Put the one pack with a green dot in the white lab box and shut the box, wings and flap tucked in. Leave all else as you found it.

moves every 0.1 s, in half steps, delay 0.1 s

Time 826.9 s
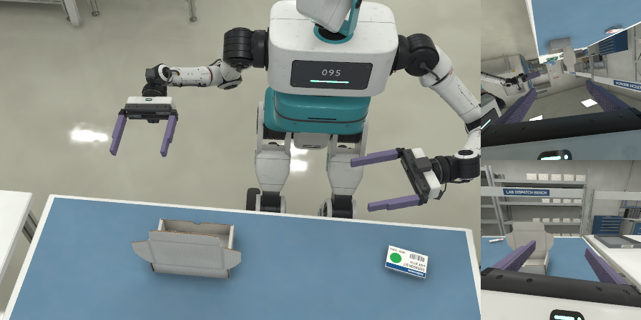C552 R431767462487507401402513513128e487802572 L571762434402507483516494402128e675787503

hold
R500494500 L500494500
R500480500e498482501 L500480500e500482500
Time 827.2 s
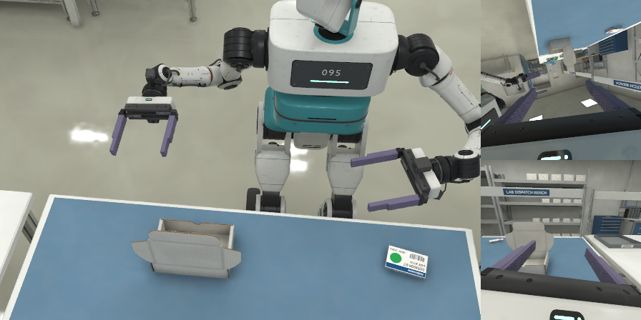C552 R431767462487507401402513513128e487802572 L571762434402507483516494402128e675787503

R500466500e500464500 L500464500e500464500
R500458500e502458499 L500458500e500458500
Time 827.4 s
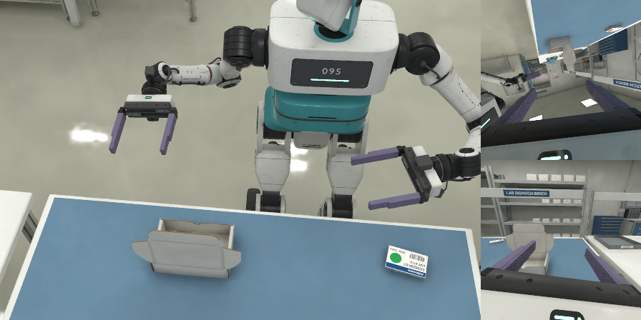C552 R431764462487507401402513513128e487800572 L571759434402507483516494402128e675785503

R500462500e503460500 L500464500e500460503
R500474500e504468499 L500474500e500470503
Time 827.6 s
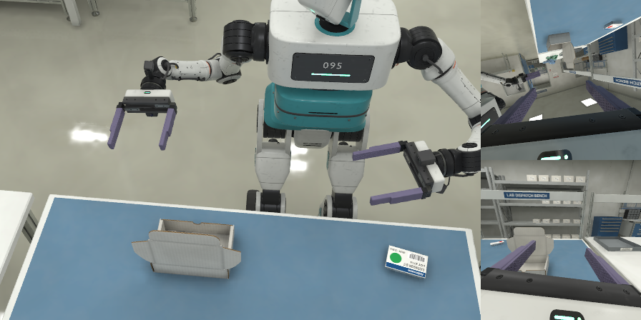C552 R431759462487507401402513513128e487795572 L571754434402507483516493402128e675780503

hold
hold
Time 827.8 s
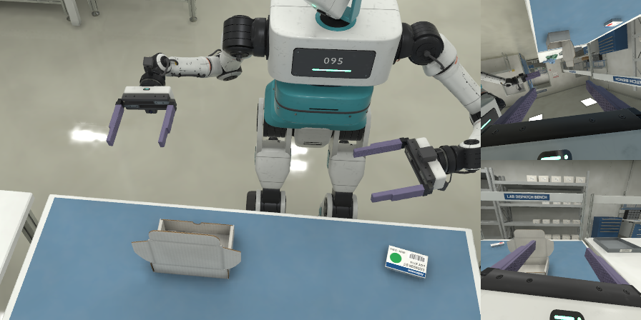C552 R431757462487507401402513513128e487792572 L571752434402507483516494402128e675777503

hold
hold
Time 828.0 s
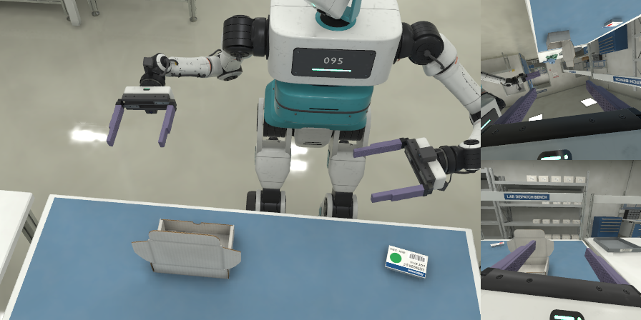C552 R431757462487507401402513513128e487791572 L571752434402507483516494402128e675776504

R500498500
B499500498
B493500489
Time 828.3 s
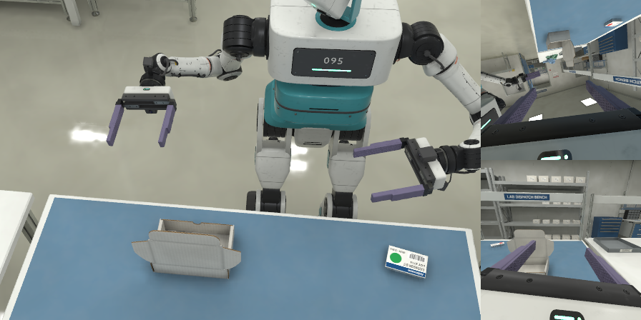C552 R431757462487507401402513513128e487792572 L571752434402507483516494402128e675777503

B484500474
R499498506 L498498504 B474501459
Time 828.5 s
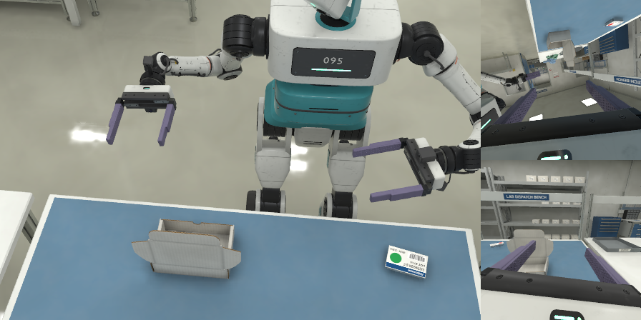C552 R430757464486507401402513515128e488792574 L570752435401507485515494401128e675776503

B465502446
R500500503 B460502437
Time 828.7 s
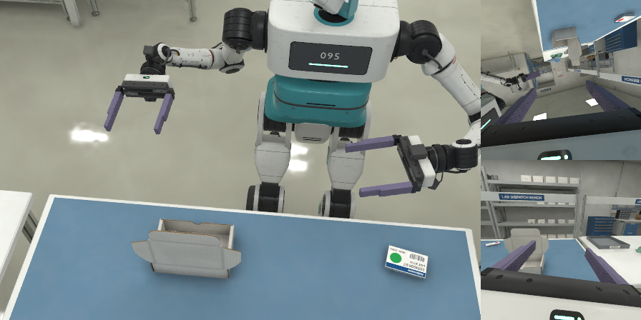C552 R426757478480507402403513521128e490791583 L564752440401507491509494401128e673777501

R500500503 L498500501 B457502433
R498500501 B457503432
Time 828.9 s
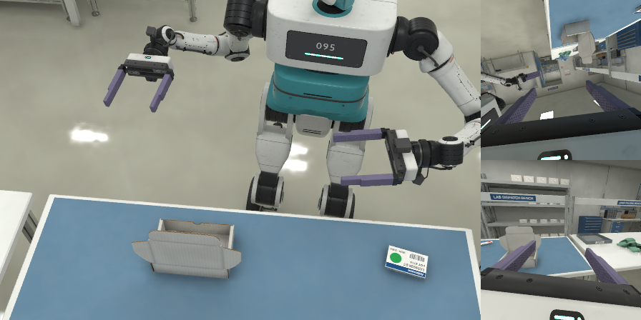C552 R422757500471507405405513530128e496791599 L555752449400507500499494400128e669777499

B459503435
B464502443
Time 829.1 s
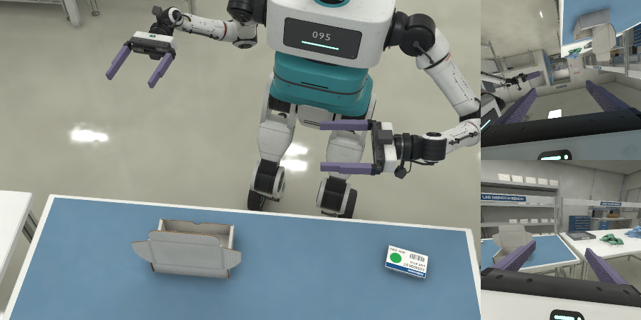C552 R420757525461507408409513540128e504791615 L546752460401507511488494401128e665777497

L502500499 B472501454
B481501468
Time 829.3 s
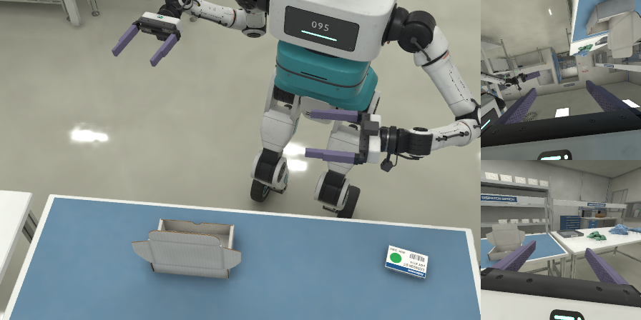C552 R420757546453507412413513548128e512791628 L540752470402507520479493402128e662777496

R501500494 L502502496 B490501484
L502502496 B501500496
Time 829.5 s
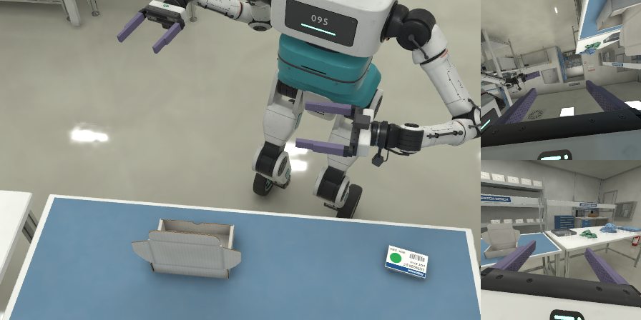C552 R421757559448507415416513552128e517791635 L537752476404507525474493404128e660777496

R499500496 B514500499
B527500498
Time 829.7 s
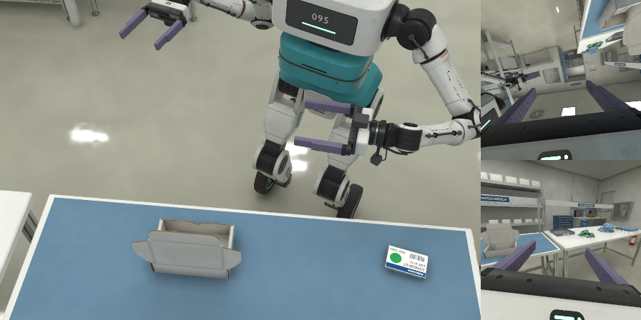C552 R421756560447507415416513553128e518791636 L537752476404507526474493404128e660777495

B539500496
B548499494
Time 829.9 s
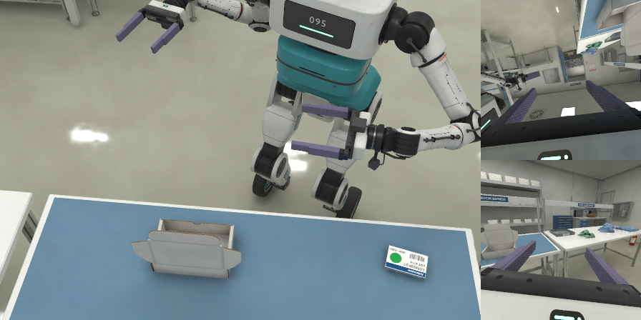C552 R419757555447507416417513554128e515791631 L534752471404507526473493404128e657777490

L499500498 B555499493
B560500493
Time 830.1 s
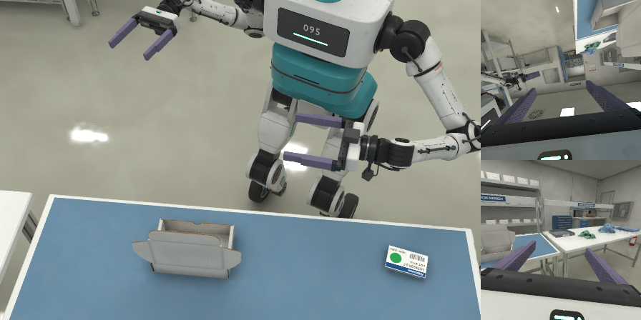C552 R413756547446507416417513554128e511791622 L528752462404507527473493404128e651777480

B562500493
B560500492
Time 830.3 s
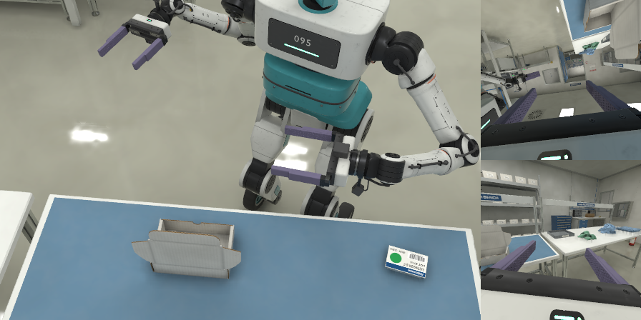C552 R407757537445507417418513555128e505791611 L520752451404507528471493404128e644776467

B557499493
B551499494
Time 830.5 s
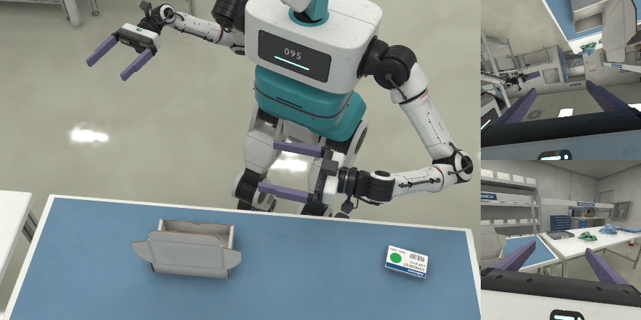C552 R400757527444507417418513556128e499791600 L512752439405507529470494405128e636776454

B542500495
R501500502 B530500496
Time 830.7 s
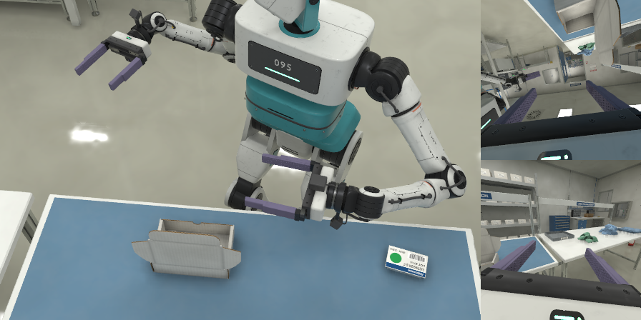C552 R393757518444507418419513557128e493791590 L505752429405507530469494405128e629776443

B518500498
hold
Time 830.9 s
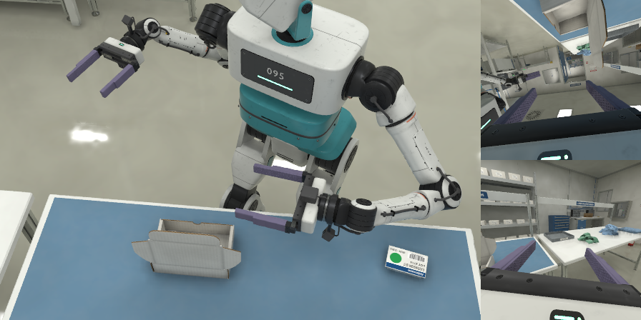C552 R390757512443507418419513557128e490791584 L501752423405507531469494405128e625776436

hold
hold
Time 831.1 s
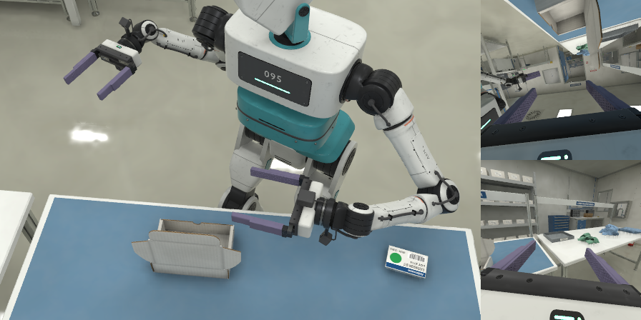C552 R389757511443507418419513558128e489791583 L499752421405507531468494405128e624776435

hold
hold
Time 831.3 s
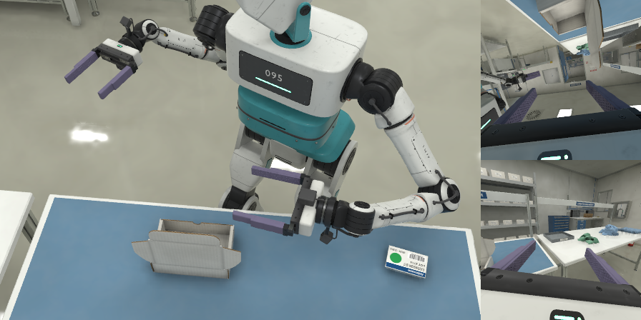C552 R389757512443507418419513557128e489792583 L500752422405507531469493405128e624777435

hold
R500500497500500500460 L500500500500500500463
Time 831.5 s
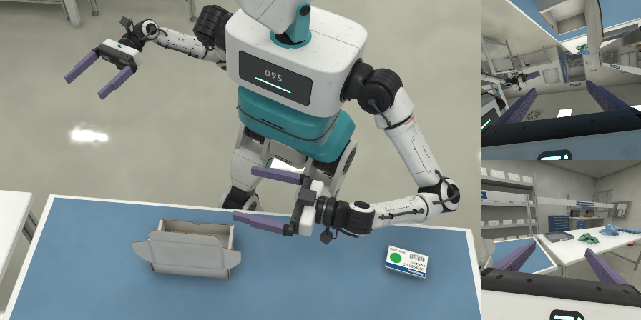C552 R389757512443507418419513557128e489792583 L500752422405507531469494405128e624776435

R502504486503498500460 L504500495499500496500
R506508471507494500460 L509502491497500490500
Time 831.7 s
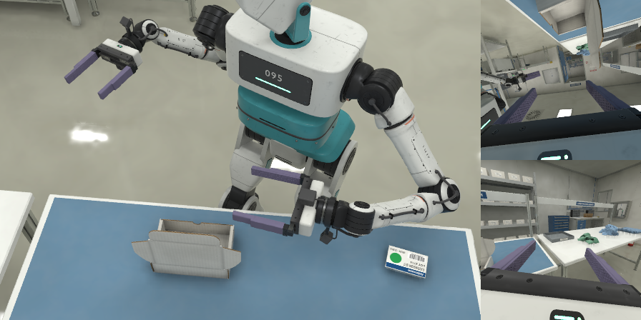C552 R389757511443507418419513558128e489792583 L500752422405507531469494405128e624776435

R511516450513488501500 L514502485494500482500
R515524429517484503460 L520504480491500474500
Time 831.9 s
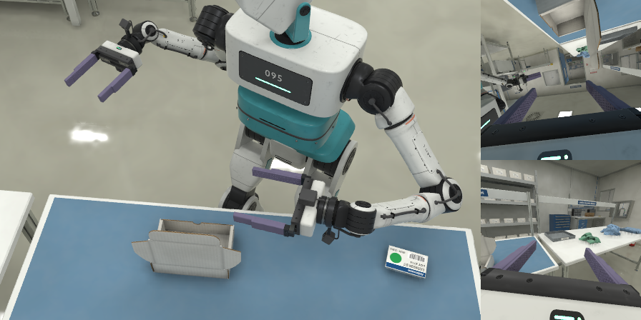C552 R389758508445509417418512556114e488791583 L501752421406511531468494405127e625774434

R517526415521480502460 L528508474489498468500
R520526409524478502460 L533510474490498465500
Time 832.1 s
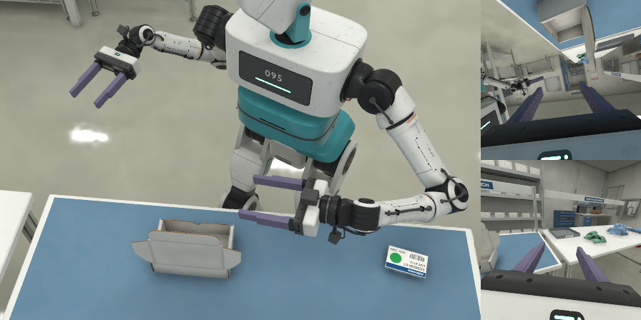C552 R391760501450514415415508552074e483791584 L503752419407521530468494406091e627769430

R523528409524476502475 L536510474490498465500
R522528412524476502500 L539512476490500465500
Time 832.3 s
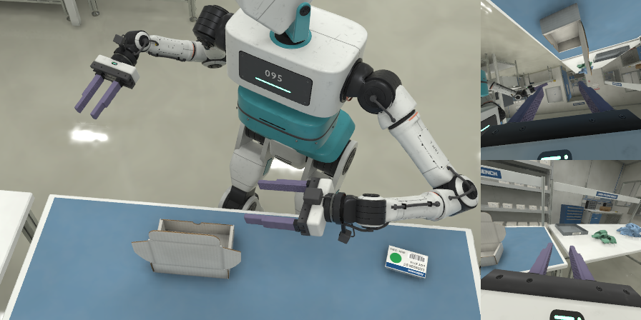C552 R393763490457521412411502545034e474790585 L507753416410534528468494406091e629762426

R522524415526478501500 L543516478490500465500
R523522419526478501500 L547518480490498465500
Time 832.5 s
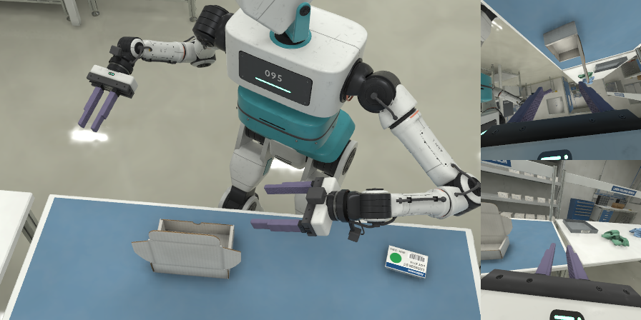C552 R396766480465529411407498536029e463789585 L511755413416547527467494406091e629756423

R523518423526476501500 L551520482490498465500
R524516428524476502500 L554520483490500465500
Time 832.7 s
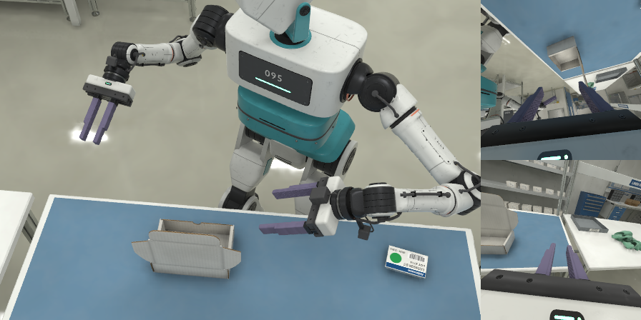C552 R398769471472538412404494528029e451786582 L516757411422558524467495406091e630752422

R524514431524476502500 L555524484490500465500
R524512435526476501500 L559526486490500465500
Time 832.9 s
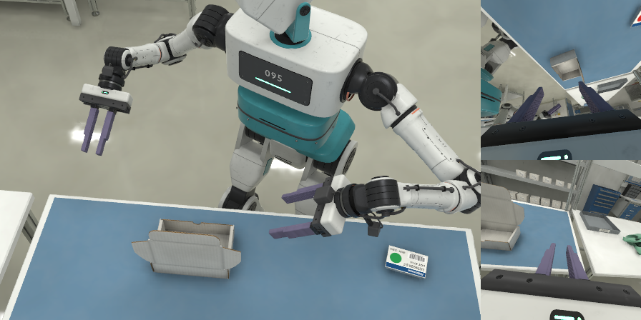C552 R400771463479546414402491518029e439781579 L522759409431569521467495406091e630748420

R524510441526476501500 L563528488488500464500
R524508445524476502500 L567528490488498464500
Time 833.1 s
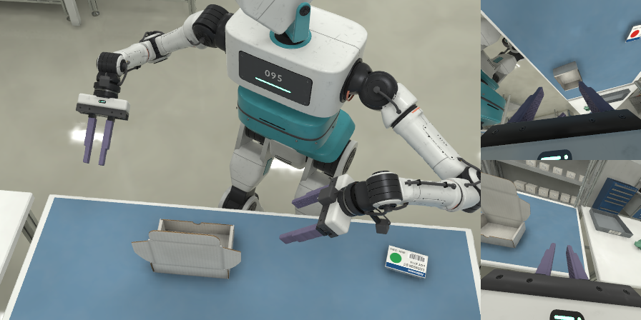C552 R403772455487554417401489509029e428774574 L529762407440578518467496406091e630745419

R525504449524476502500 L571530492490498465500
R525500452524476502500 L574532493490500465500
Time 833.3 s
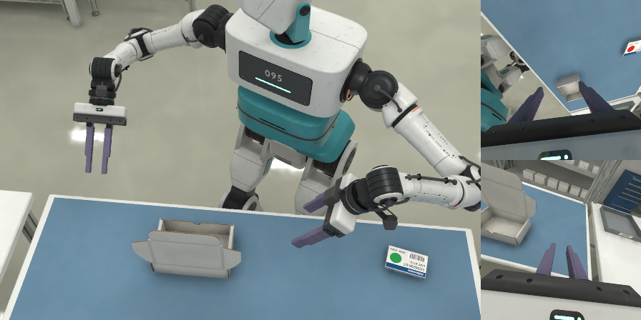C552 R405773449493562422401488499029e419766568 L536765406452587514467496406091e630743419

R523498456524476502500 L576536496491500464500
R525498459523476501500 L578536498491500464500
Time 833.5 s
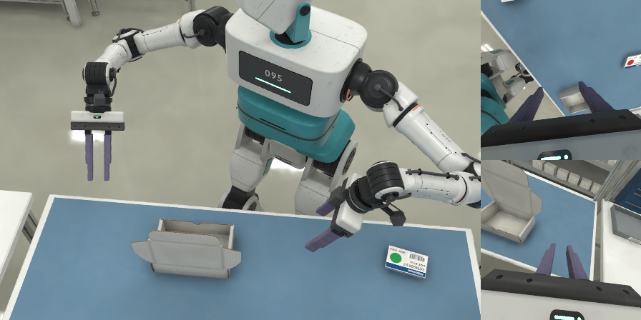C552 R408774444499569428401487489029e413761559 L544768405463593510467497406091e632741420

R526494464523476501500 L582538500490498465500
R526490468524476502500 L584540500488498464500
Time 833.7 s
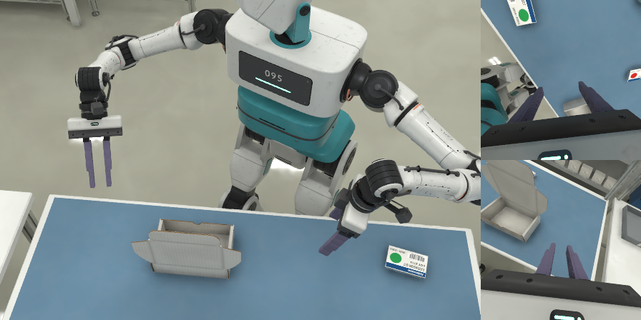C552 R410774440505576435403488479029e410760549 L553772405476597506466498406091e634739421

R526488474525476504500 L590542501490500463500
R524488475524476502500 L591542503490500465500
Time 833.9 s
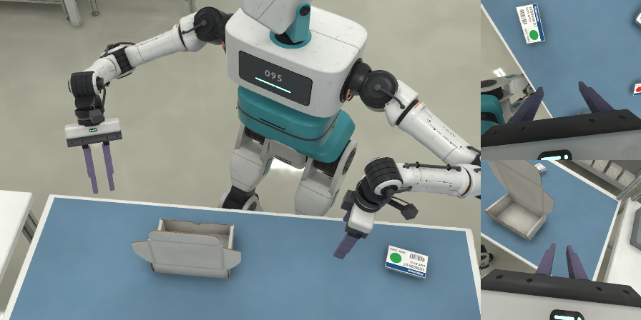C552 R413773436510582443406490469029e409758538 L562777405489599502467498406091e637738423

R523486481524478502500 L594544506490498465500
R524482485524478502500 L596546509490498465500
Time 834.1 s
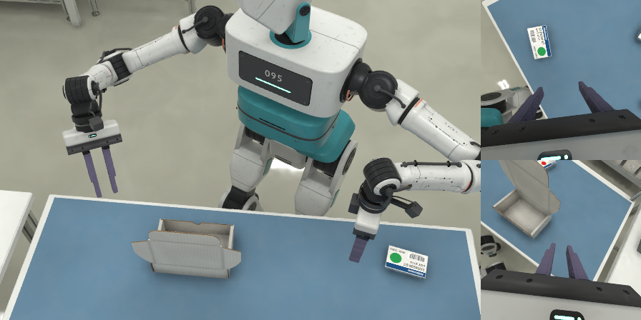C552 R416771433514587453409493459029e409755528 L573782405503600497467499406091e640735426

R519484489521482502500e500450446 L594548510491500467500
R514486492516486501500e496450468 L590548508492500469500
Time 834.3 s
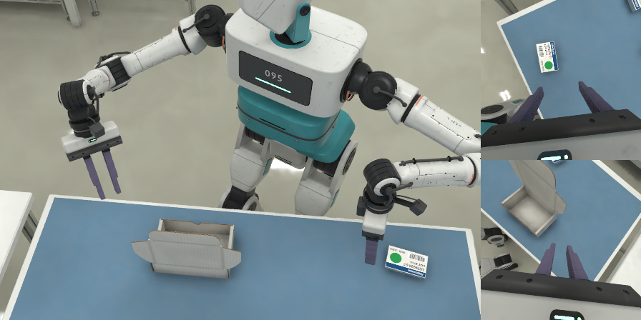C552 R418769432517591462413496451029e409751519 L583787406516598493468499405091e644731430

R508490497508490501500e498470484 L574548506492500476500
Re498484494 L556546501495500484500
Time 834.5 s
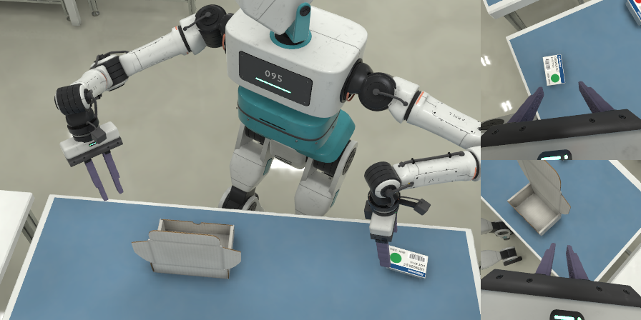C552 R420768431519593470416499446029e409745515 L594792407528596490467500405091e647727434

R502500499501500502500 L536534501499500491500
L517522500
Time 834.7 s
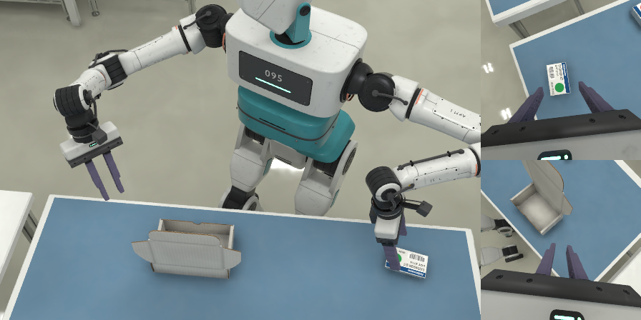C552 R420768431519594471417500444029e409743514 L600798407534593488467500406091e648725436

R500500500500500500500 L506512498
hold
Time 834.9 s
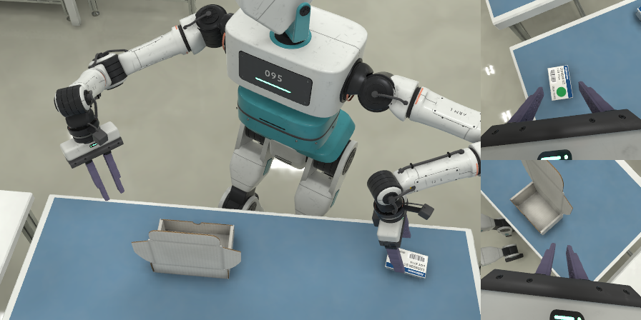C552 R420767431519594472417500444029e409743514 L602800407535593488467500406091e649724437

hold
hold
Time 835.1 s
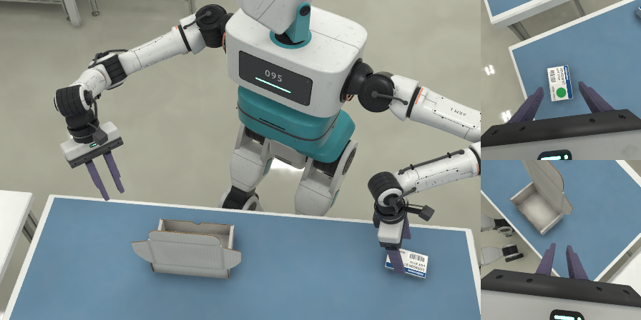C552 R420768431519594472417500444029e409743514 L602801407535593488467500406091e649723437

L504512499
L510526497500498500500
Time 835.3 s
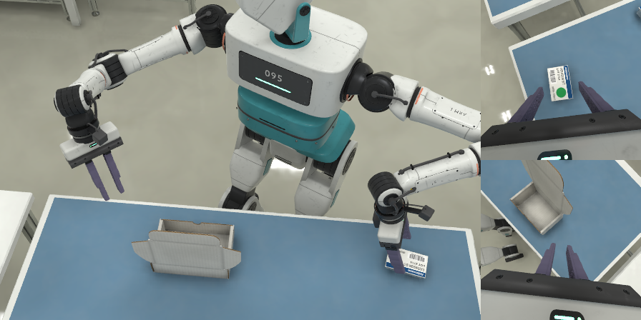C552 R420768431519594472417500444029e409743514 L602801407535593488467500405091e649723437

L516540495
L519546496
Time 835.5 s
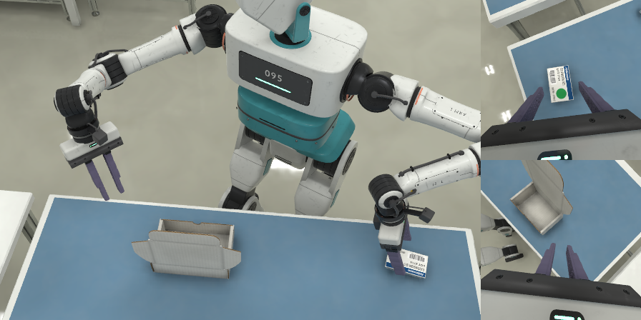C552 R420768431519594472417500444029e409743514 L603804407535593488468500405091e649723437

L515538497
L510526497
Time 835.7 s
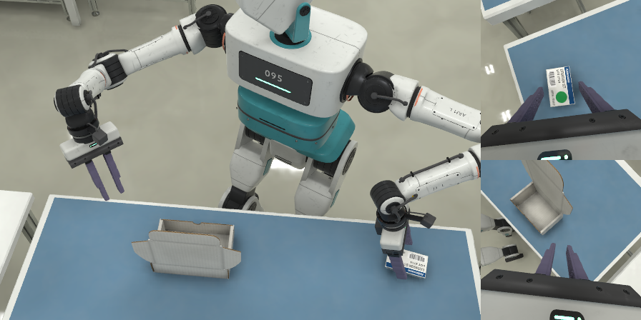C552 R420768431519594472417500444029e409743514 L606809406536593488468500405091e649723438

hold
L503504500
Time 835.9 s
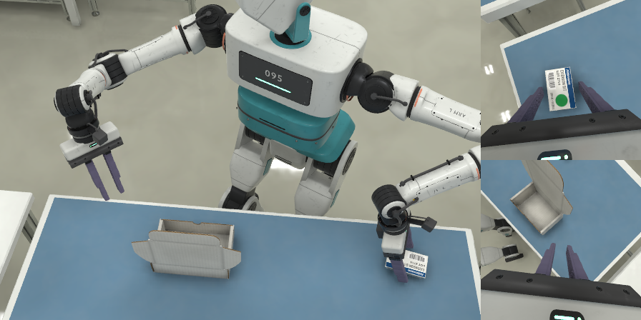C552 R420768431519594472417500444029e409743514 L607812406535593488468500405091e649723438

L500500500
L500500500500500500470
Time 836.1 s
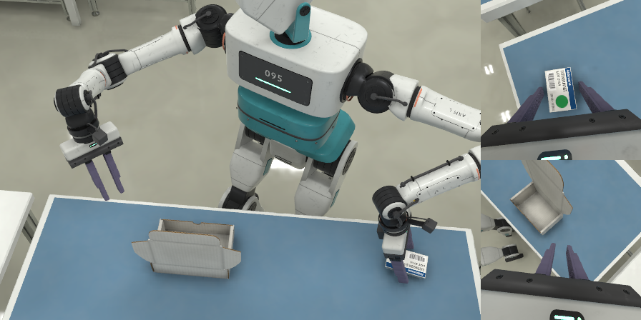C552 R420768431519594472417500444029e409743514 L607813406535593488468500405091e649723438

hold
hold
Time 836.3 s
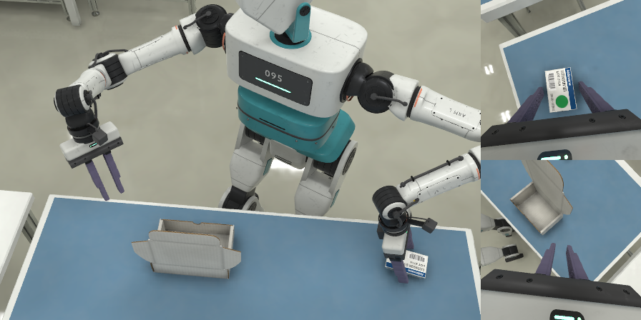C552 R420768431519594472417500444029e409743514 L607812406535593488468500405091e649723438

hold
hold
